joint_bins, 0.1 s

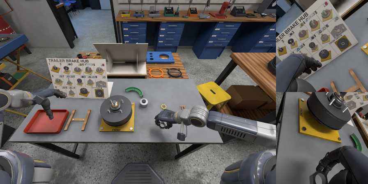R joints 70 77 -122 117 65 -32 -4, 359 -142 77, 0 1 -100, 53 85 1, 31, tips 15 22 124, 24 68 125, 7 68 126, -10 42 56, -22 42 51. L joints 95 54 -62 118 62 -91 4, 388 395 240, 0 1 -100, -100 0 0, 96, tips 15 12 123, 21 -106 124, 4 -106 125, -13 -107 122, -28 -104 102. Torso joints 671. Base. Head 0 50. Camera 109 0 677, 64 0 -77, 0 -100 0

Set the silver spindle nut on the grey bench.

132 127 117 120 136 139 112 43 128 128 128 128 128 128 128 128 128 128 128 128 128 128 128 128 128 128 128 128 128 128 255 128 128 128 128 128 128 128 128 128 128 128 128 128 128 128 128 128 128 128 128 128
